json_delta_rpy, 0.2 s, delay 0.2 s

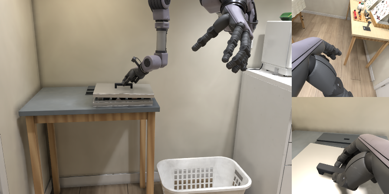R -174 -387 104, 38 -52 -76, -77 -64 6, 11, tips 16 33 124, 21 58 125, 5 58 125, -12 43 56, -28 40 51. L 370 293 369, 50 -42 -76, -49 -86 16, 96, tips 15 12 123, 26 -105 124, 5 -106 125, -16 -106 122, -40 -102 103. Base. Camera 970 504 439, -80 -53 -28, -55 84 1

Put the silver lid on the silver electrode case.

{"right": {"position": {"x": -1.1, "y": -1.3, "z": 0.2}, "grip": 0.00}}
